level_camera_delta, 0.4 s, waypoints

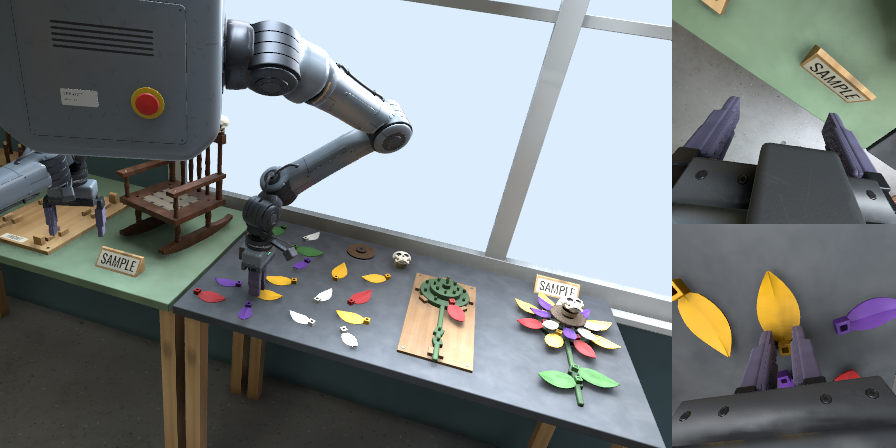R -108 722 1037, 0 100 0, -27 0 -96, 20. L -542 616 1046, 0 100 0, 98 0 17, 94. Base. Camera 739, 6 45 89, 99 -13 0

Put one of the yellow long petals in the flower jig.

R503495501500500500488 B500500500
